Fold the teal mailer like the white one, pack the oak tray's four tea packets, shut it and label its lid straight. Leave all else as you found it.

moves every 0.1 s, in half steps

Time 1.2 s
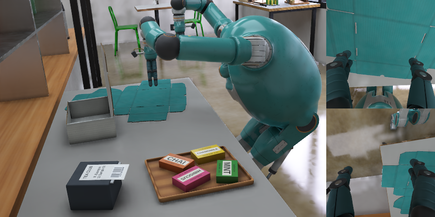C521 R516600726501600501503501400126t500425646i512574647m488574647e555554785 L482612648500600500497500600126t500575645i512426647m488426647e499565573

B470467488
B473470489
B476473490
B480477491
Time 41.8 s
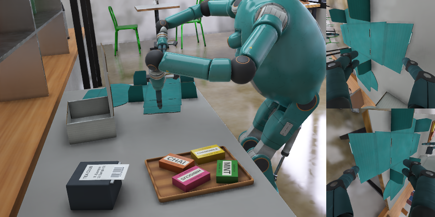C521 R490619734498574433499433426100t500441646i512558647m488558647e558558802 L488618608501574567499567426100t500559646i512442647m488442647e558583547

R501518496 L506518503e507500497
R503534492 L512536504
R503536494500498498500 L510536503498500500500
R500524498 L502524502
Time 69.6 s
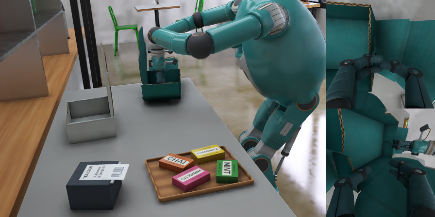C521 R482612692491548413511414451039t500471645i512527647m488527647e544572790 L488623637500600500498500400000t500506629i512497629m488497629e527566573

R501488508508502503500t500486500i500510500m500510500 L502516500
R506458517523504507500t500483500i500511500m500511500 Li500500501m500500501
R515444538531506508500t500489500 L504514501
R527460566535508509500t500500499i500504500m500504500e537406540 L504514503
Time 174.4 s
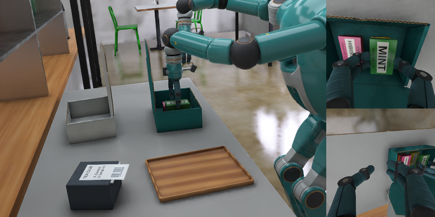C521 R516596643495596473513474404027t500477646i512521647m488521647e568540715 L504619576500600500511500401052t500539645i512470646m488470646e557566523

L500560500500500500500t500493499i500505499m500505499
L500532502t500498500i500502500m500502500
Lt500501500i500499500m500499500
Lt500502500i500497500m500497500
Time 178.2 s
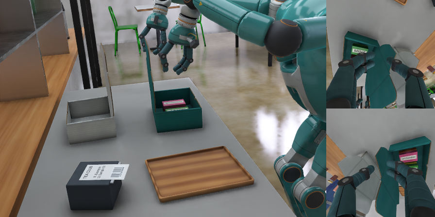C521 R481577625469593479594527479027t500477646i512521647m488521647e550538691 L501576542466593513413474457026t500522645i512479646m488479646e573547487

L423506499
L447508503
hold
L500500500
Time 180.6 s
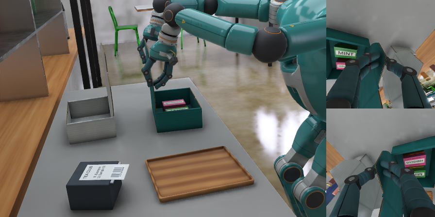C521 R477589624468593479594527478004t500489646i512507647m488513647e548543688 L486588544465593514413473458004t500512646i512491647m488489647e567553496

Rt500507496i500495497m500490496 L500500500502498500500t500501500i500505500
R502500500498504498500t500512494i500491495m500485494 L502500500502496500500t500495498i500502499m500504498
R510498499495516495500t500514493i500490495m500485494 L510500503507484497500t500488495i500505497m500508497
R520498501491528495500t500514493m500485494 L520500505511472495500t500483492i500508495m500512495
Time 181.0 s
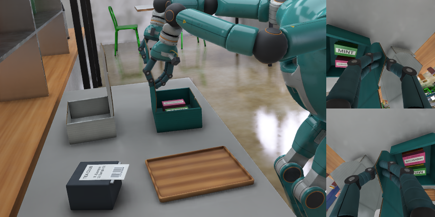C521 R478589624469593480592524469000t500490645i512505645m488510647e548543689 L487588545465593514417476450001t500510645i512495645m488490647e567554495

R524498499489534494500 L523500507513466496500t500484492i500509495m500514494
R523500495487534492500 L523502509513466496500t500485493i500508496e508498487
R521500493487534492500 L521502511513466494500
R521502491487534492500 L518500513515466494500i500507497m500514494
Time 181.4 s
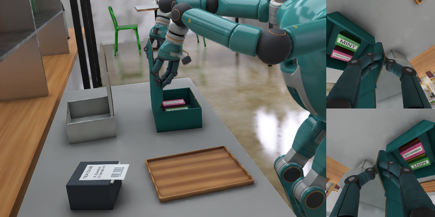C521 R483589624468593480582516445000t500491644i512504645m488510647e550543692 L492588546465593513432484429000t500509645i512496645m488490647e569554493

R522500489487534492500 L518500517515466494500
R522500485487534490500 L518502519513466494500
R521500483487534490500e500490498 L517502521515466496500
R519502482487534492500e500490498 L515502520515466496500
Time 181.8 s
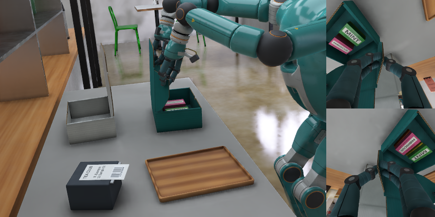C521 R487589621469593480566506425000t500491644i512504645m488508647e550543693 L496588549464593513452494412000t500509645i512495645m488492646e569555492

R519500480487534492500e500500500 L513502522515468494500
R517502480487534492500e498504498 L511502524515468494500
R515502480487534492500 L509504523515466496500
R513500480487532492500 L507502521513466496500i500510496m500511495
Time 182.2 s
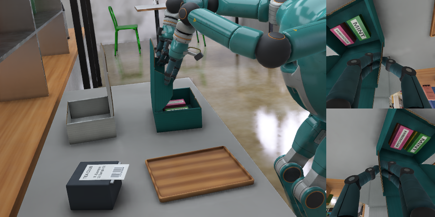C521 R491590618469593480544495410000t500491644i512505646m488507646e550543692 L498589553465593513476505403000t500508644i512494645m488492646e569556493

R511502477487532492500 L507502523513466494500
R509502477487534492500 L505502525515468496500
R509504479489532494500 L505504523514468498500
R513506480488530498500 L509508520512470500500t500487494i500512494m500510495
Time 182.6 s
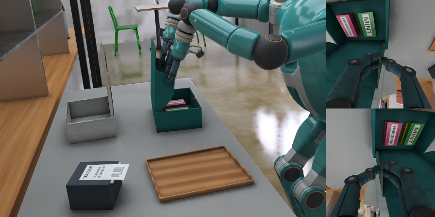C521 R493590614468592480520486403000t500492644i512507646m488506646e549543691 L499589557464592513501515401000t500508644i512494646m488493646e567558495

R526518488490520513500 L524518516506482513500
R541530498494508527500i500488495m500491495 L541530512500494528500
R544538502497500536500 L545538508497500536500
R538540503497498536500 L539540508495502538500
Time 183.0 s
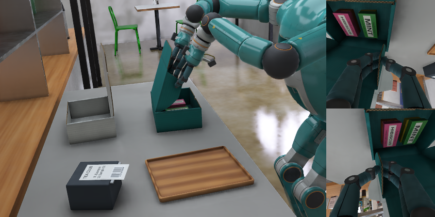C521 R500595614448583478517485403000t500492644i512507647m488506646e552546697 L507595559445583511504515401000t500508644i512493646m488493646e573563489

R532542503499496536500 L531540506495504536500
R528544504501496536500 L528542504493506535500
R524546503501494536500 L526544502491506535500
R520548505501494536500e510546514 L522546501491506535500i500513493m500508496
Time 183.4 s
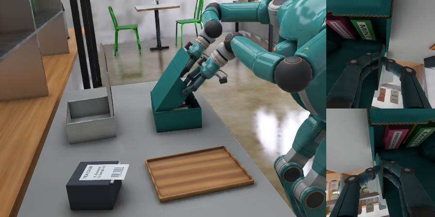C521 R506603615429566475523489403000t500492643i512507647m488506646e555554703 L513602559425566509497511401000t500508644i512493646m488493646e579571483

R516548504503496537500t500511496i500487494 L518546501491506535500
R516550504503496537500 L516548500489506537500
R512552504503496537500 L514548500489504537500e531554498
R508544503503496533500 L512542500490504531500
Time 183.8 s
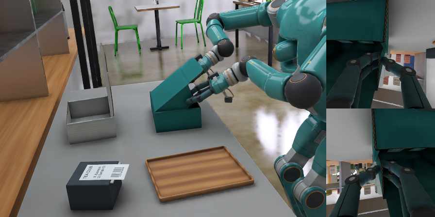C521 R509611616414545474528497404000t500492644i512507647m488506646e558566704 L516611559411544508493503400000t500508644i512493646m488493646e586583482

R500512502505496507500 L502510500495504505500t500488495i500515493
R490478499507498479500 L490476499499502478500
R482458497507498467500 L482456495501502466500
R480458499507496463500 L480454495501502462500
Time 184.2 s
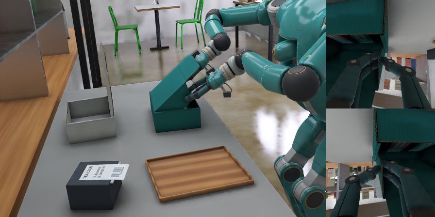C521 R507607616422557475529497404000t500492644i512507647m488507646e557561704 L514607558418557509491503400000t500507644i512492647m488493646e584577481

R478458501507496463500t500511495i500486493 L480454497501502462500i500516492
R480456499507498465500t500508497i500489495m500493497 L480456495501502464500t500492496i500513493m500507497
R490472499503498478500t500503499i500496498m500497499 L488474496499502478500t500497499i500504498m500502499
Rt500499500i500501500m500501500 L496490497499502492500t500501500i500499500m500499500
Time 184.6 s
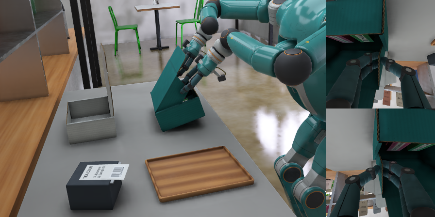C521 R504601616435572475530495405000t500492644i512509647m488507646e556549703 L511600558431572510491505401000t500508645i512491647m488492646e579566483

Rt500498500i500502500m500502500 Lt500502500i500498500m500498500
R500500502t500496500i500502500m500503500 Lt500503500i500497500m500497500
Rt500496500i500503499m500504499 Lt500504500i500497500m500496500
Rt500490501i500511499m500510500 Lt500511500i500491499m500491500
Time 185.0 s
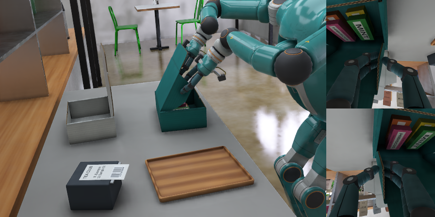C521 R504600616435572475530495405007t500488644i512512647m488511646e556549703 L511600558431572510490505401007t500512645i512488647m488488646e579566482

Ri500509500 Lt500511501i500492500m500491501
Rt500493501 Lt500507501
Ri500502500 Li500497500
Rm500502500
Lm500499500
hold
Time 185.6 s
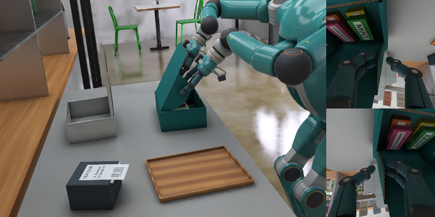C521 R504601616435572475530495405024t500479646i512520647m488520646e556549703 L511600558431572510490505401024t500521646i512480647m488480647e579566482

hold
hold
hold
R500500498
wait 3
R533476509e510476512 L533476499
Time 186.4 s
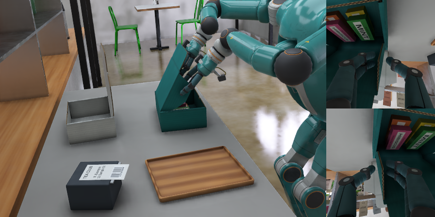C521 R504601616435572475530495405024t500479646i512520647m488520646e556549703 L511600558431572510490505401024t500521646i512480647m488480647e579566482

R564452521500502498500 L561454495
R563446537503502496500 L564446479500502498500
R539456550501500492500 L544456462501502492500
R509464562499500490500 L512470441502500488500
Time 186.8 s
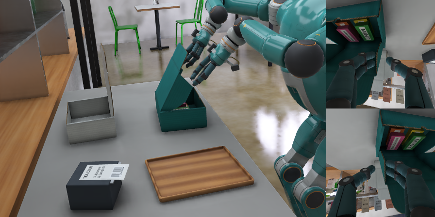C521 R516591623437574476529494404024t500479646i512520647m488520646e563541711 L523590553433573511490505401024t500521646i512480647m488480647e585558476

R493470566496504487500 L486488429504500486500
R500468542488512488500 L460512438511502481500
R518460515479518489500 L440534451519504478500
R529460498475522490500 L428548464525504477500
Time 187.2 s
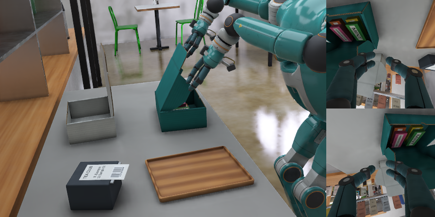C521 R517583632441577474521484404024t500479646i512520647m488520646e573535719 L516592541444581518489515402024t500521646i512480647m488480647e593556470

R531460494473522492500 L423552473525504477500
R531460494473524492500 L419548490525504477500
R531460492473524490500 L418542509525504479500
R524464487473522490500 L415538518523504479500
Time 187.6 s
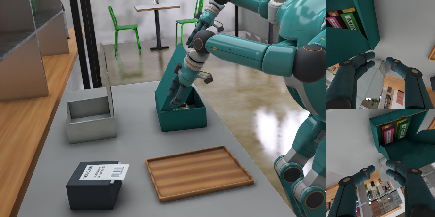C521 R524574631441575470502464407024t500479646i512520647m488520646e577532721 L499602539459584536490535407024t500521646i512480647m488480647e585564477

R519470480475522492500 L414538522523504479500
R510480471477520493500 L422534523523504479500
R505488464477518493500e477496481 L432532523521502481500
R502490460477520493500 L445540531514502486500
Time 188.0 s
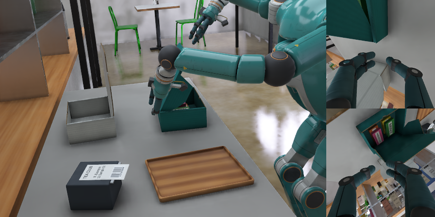C521 R526570625440572466486448416024t500479646i512520647m488520646e574531719 L483609545474581552494553415024t500521646i512480647m488480647e570569494

R499490453477520493500 L466550544507500493500
R497492449475522492500 L484560556503500496500
R497492449473522492500 L495564562
R499490449473522492500 L499550550500498500500e495522522
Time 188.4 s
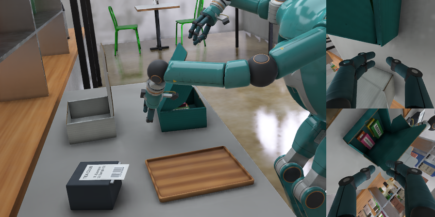C521 R526568614438569462470435430024t500479646i512520647m488520646e565533711 L478621557478580555495556417024t500521646i512480647m488480647e564574507

R499490449473524492500 L501526524e499508506
R497490449473522492500 L499504504
R497490447473522492500 L500498498
R497492449473524492500e465504451
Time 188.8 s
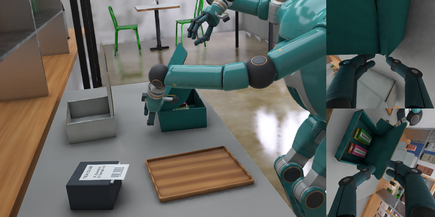C521 R525565603436565460455425451024t500479646i512520647m488520646e557535701 L479624560478580555496556417024t500521646i512480647m488480647e564575508

R499492449473524492500
R499492449475522492500
R497492449475522492500
R497490449473522492500
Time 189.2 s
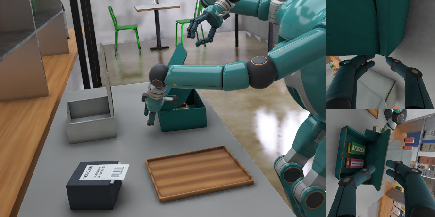C521 R525563592432561459444421475024t500479646i512520647m488520646e549536689 L479624560478580555496556417024t500521646i512480647m488480647e564575508

R497490449473522492500
R500492460479518493500
hold
R500500498498502500500
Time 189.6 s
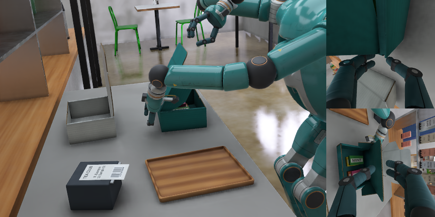C521 R525562584430558459438421494024t500479646i512520647m488520646e546538679 L479624560478580555496556417024t500521646i512480647m488480647e564575508

hold
R500502500
R480508495501500496500 L504500501
R449520491501500490500 L510500501
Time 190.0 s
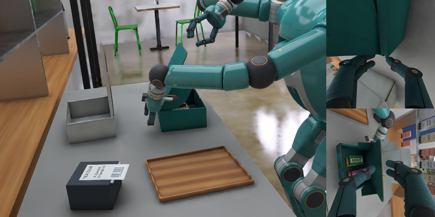C521 R523562584430559459438422494024t500479646i512520647m488520646e546539679 L479624561478580555496556417024t500521646i512480647m488480647e564575507

R439536491501498490500e499520506 L514500500
R450546495 L516500502
R472538498t500505500i500495500m500496500 L514500502
R492520499499500504500
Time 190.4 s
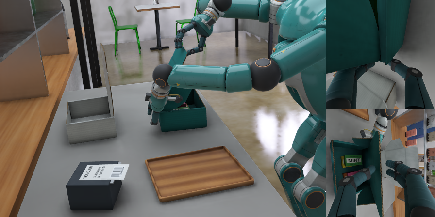C521 R513571582433562459434425493022t500480646i512519647m488520646e545544680 L482624561478580555496556417024t500521646i512480647m488480647e566576504

R502506500499500506500t500505500i500495500m500496500
R506502501499500508500t500505500i500495500m500496500
R504502501499500508500t500505500i500495500m500496500
R504504501499500506500t500505500i500495500m500496500
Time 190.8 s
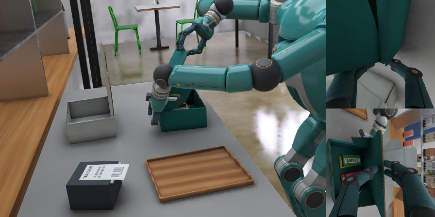C521 R513571582430558458438422493009t500487646i512513647m488514646e545545681 L482624561478580555496556417024t500521646i512480647m488480647e566576504

R504504501499500506500t500505500i500494500m500496500
R504504501499502508500t500505500i500499499m500496500
R508508501500502514500t500505500i500500499m500495500
R518518503498500526500t500500499m500495500
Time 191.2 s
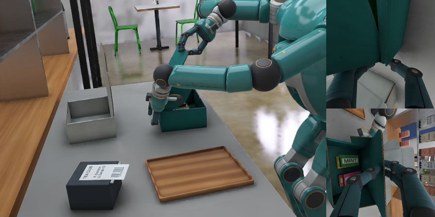C521 R514572583426553459444417495002t500492646i512513647m488510647e545547680 L482624561478580555496556417024t500521646i512480647m488480647e566576504

R524524503497500534500t500501499i500497499m500499500
R526528504497500538500t500508496i500491497m500494497e497540492
R522530503497500538500t500516492i500485494m500488494e498544488
R518536503497500538500t500520489i500481492m500484492e498554486
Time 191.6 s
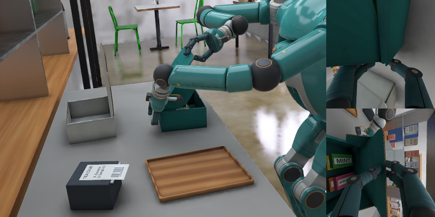C521 R519577583415530457468405497000t500495644i512513647m488509646e544555679 L482624561478580555496556417024t500521646i512480647m488480647e566576504

R510542501497500538500t500518490i500480491e502560486
R500548500497502538500e504562488
R486554500499502538500t500515492i500479491e507560491 L500500500
R472564500501502536500t500515492i500480492e509558493
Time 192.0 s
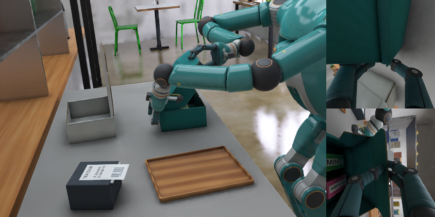C521 R522583583410502456497400501000t500499642i512515647m488511647e545567676 L482624561477580555497556417023t500521646i512481646m488480647e566576504

R460568498501502533500e511552495
R452562497500502530500e509542493
R472536500500500512500t500517489i500486494
R504504503502500484500
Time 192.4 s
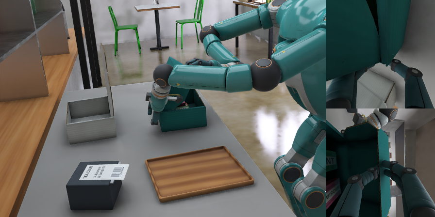C521 R516592583412483456517402502000t500495645i512510646m488514647e547576675 L482624561478580555497556417024t500521646i512480646m488480647e566576504

R526480504503502466500t500520487i500488495m500480492
R530470504504500460500
R524474503505500462500t500510495i500494498m500491497e491458505 Li500499501
R516484502504500470500t500499500i500499500m500501500
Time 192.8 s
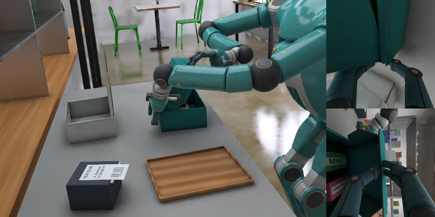C521 R521587583410507457493400500000t500496644i512511646m488512647e545570676 L482624561478580555496556417024t500521646i512480647m488480647e566576504

R508490501503500478500t500498500i500501499m500503500
R504492501503500480500t500497500i500502499m500504500
R518490503503500478500t500496500i500503500m500504500
R542486504502500472500t500489500i500507500m500507500e493474493 Li500501500
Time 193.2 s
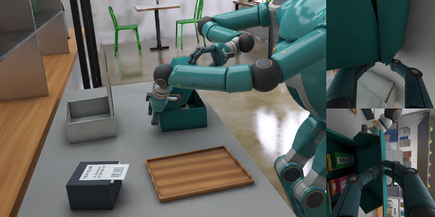C521 R524586584412522457477403497006t500492645i512514646m488516647e545566677 L482624561478580555496556417024t500521646i512479647m488480647e566576504

R546478504503500466500t500481501i500517500m500514500 Li500501499
R528468502503500464500t500477501i500523500m500521500
R510460501503500464500t500481500i500517500m500516500
R498454500503500464500t500488500i500508500m500508500
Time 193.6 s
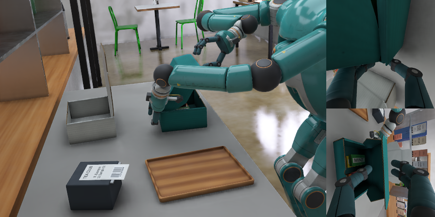C521 R530580584421544458453412495048t500469646i512534646m488534647e544557676 L482624561478580555496556417024t500521646i512480647m488480647e566576504

R492454499503500464500m500501500
R488460496505500466500t500498500
R480470495505500466500e502462502
R473484492505500464500e500474498
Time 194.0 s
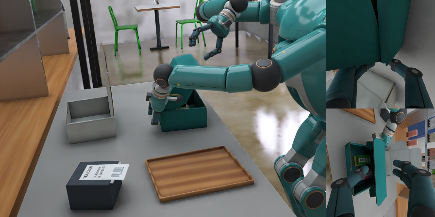C521 R528572584435564460432427493055t500464646i512536646m488536647e544548677 L482624561478580555496556417024t500521646i512480646m488480647e566576504

R465492491507502465500e497486490
R461498488507502467500e497490481
R459500488507502467500
R459502488507502467500
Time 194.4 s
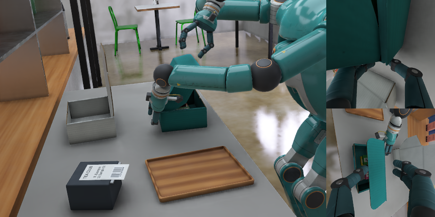C521 R520571582453581465415447491055t500464646i512536646m488536647e543546674 L482624561478580555496556417024t500521646i512480646m488480647e566576504

R461502488507502467500
R459500488507502467500
R459502488506502469500
R459502488506502469500
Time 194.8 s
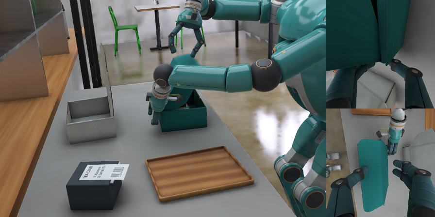C521 R512572579475592470405471490055t500464646i512536646m488536647e542544665 L482624561478580555496556417024t500521646i512480646m488480647e566576504

R469502492506502475500
R484502496
hold
hold
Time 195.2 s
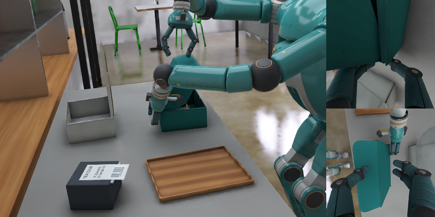C521 R508572578486595472402483490055t500464646i512536646m488536647e542543659 L482624561478580555496556417024t500521646i512480646m488480647e566576504

hold
R506516503
R512530504
R513536506
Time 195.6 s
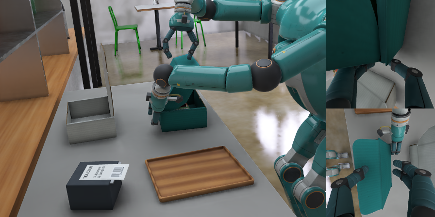C521 R509575578485595472402482490055t500464646i512536646m488536647e541546660 L482624561478580555496556417024t500521646i512480646m488480647e566576504

R516538504
R530552504
R542566504500500498500t500499500e502534527
R536562505
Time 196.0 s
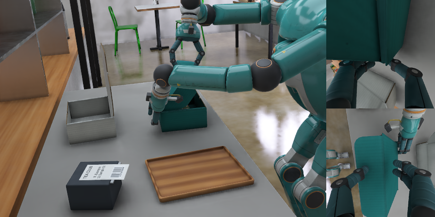C521 R515586579486595472402482490054t500464645i512536646m488536647e542552665 L482624561478580555496556417024t500521646i512480646m488480647e566576504

R520550503
R508542501t500499500
R502538500500500502500t500499500
R498534500501500510500t500499500 Li500500501
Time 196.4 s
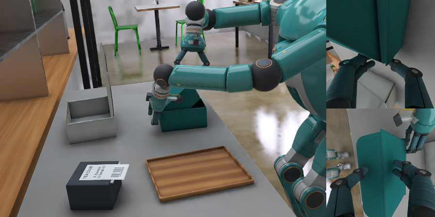C521 R518595580486595472402482490055t500463645i512536646m488536647e542557667 L482624561478580555496556417024t500521646i512480646m488480647e566576504

R496530499500500516500
R494528499497500518500
R492530499498500516500
R490526501499500510500t500502500
